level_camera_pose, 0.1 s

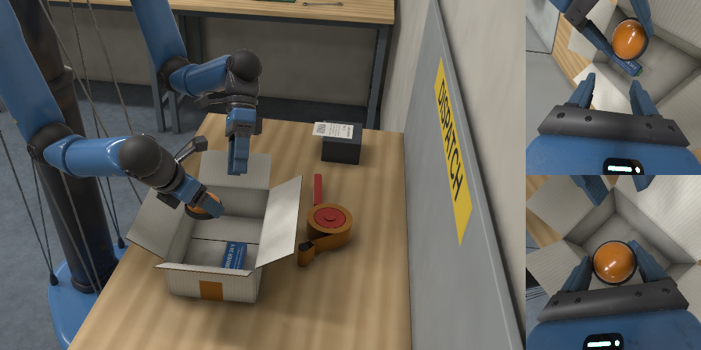R -126 671 816, 40 81 43, 74 0 -68, 78. L -55 620 864, -6 76 -65, -23 62 75, 62. Base. Camera 837, 0 59 81, 100 0 0
R469668454540581543574500432078 L486655466494576435477562575062 B500500500

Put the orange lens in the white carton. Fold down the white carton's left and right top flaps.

R475671464526579556591498459075 L488653475495577436512564576062
